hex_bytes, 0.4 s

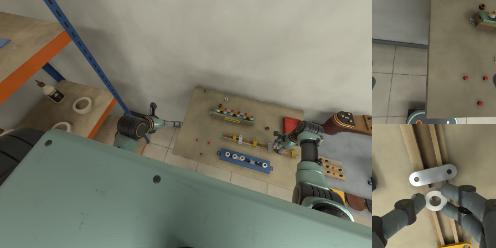R 525 777 248, 0 100 0, 46 0 89, 15, tips 0 -17 145, 12 15 146, -12 15 146. L -97 592 322, 34 78 52, 93 -20 -30, 126, tips 0 75 145, 12 -74 147, -12 -74 147. Base. Camera 1687, 0 89 46, 100 0 0

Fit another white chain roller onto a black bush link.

9785D06F77EF80D73DFFA8008008008008008008008008007FB8027F9800800800000800800800800800800800800800800800800
